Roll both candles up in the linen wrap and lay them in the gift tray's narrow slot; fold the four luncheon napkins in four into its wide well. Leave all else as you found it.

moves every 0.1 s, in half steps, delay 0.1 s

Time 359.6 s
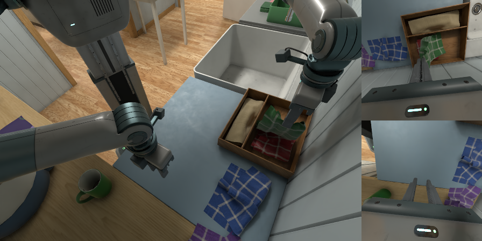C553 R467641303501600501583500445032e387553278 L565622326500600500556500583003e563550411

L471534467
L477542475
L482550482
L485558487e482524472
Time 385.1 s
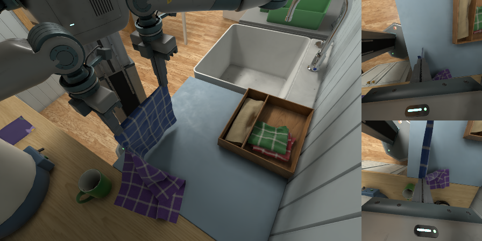C553 R441608321500600500583500445002e372534273 L472607368500600500583500444002e553548391

R535498554505500510500 L532500554511500518500
R538498560505500510500 L537500561511500520500
R537498561505500510500 L537498561511500520500
R534498558505500510500 L537498558511500520500
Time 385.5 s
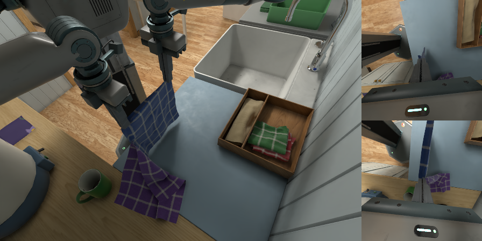C553 R447607330495600503583506445002e386535275 L478607376490599506583512445002e562549409

R533498557506500511500 L534498556511500520500
R531498553505500510500 L531498553513500519500
R523498538505500507500 L520498538510500513500
hold
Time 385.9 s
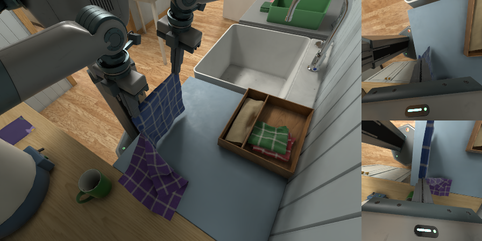C553 R453607339489599507583513445002e398536279 L484607385478597512580525446002e567549427

L500498506
hold
hold
hold
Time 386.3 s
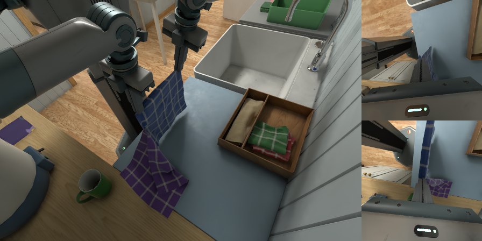C553 R454607340488599508583514445002e399537279 L485607386476596514580527446002e567549428

hold
hold
L500500503
hold
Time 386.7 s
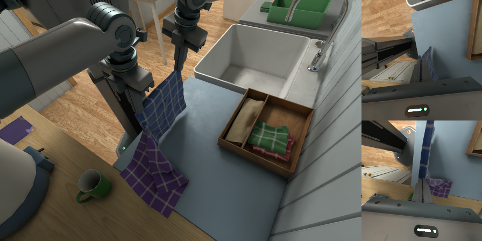C553 R454607340488599507583514445002e399537279 L485607387477596514580527446002e567549429

hold
hold
hold
hold
hold
